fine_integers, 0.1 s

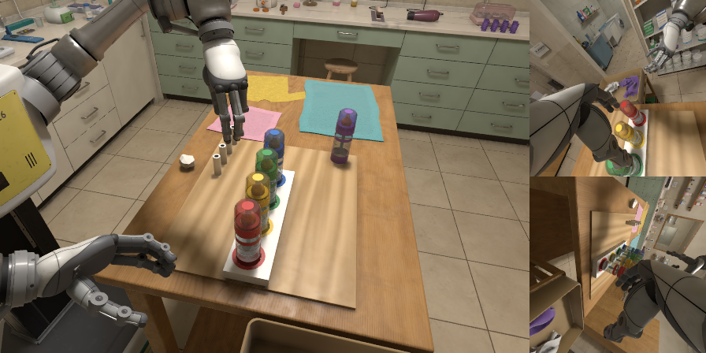R 624 -161 1054, 90 11 -42, -20 97 -16, 78, tips 11 4 134, 24 98 135, 6 98 135, -12 99 132. L 602 157 1163, 0 0 -100, -68 74 0, 89, tips 10 2 134, 26 -104 135, 6 -104 135, -11 -44 71. Base. Camera 858 -357 1499, -24 73 -64, 94 33 2
62410,-16083,105418,-3011,19848,-333,7832,1097,386,13356,2434,9842,13533,629,9835,13520,-1169,9863,13157,60166,15703,116276,11404,-29253,-11,8900,1009,153,13352,2563,-10376,13549,647,-10357,13494,-1055,-4368,7097,0,0,0

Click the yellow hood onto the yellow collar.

done
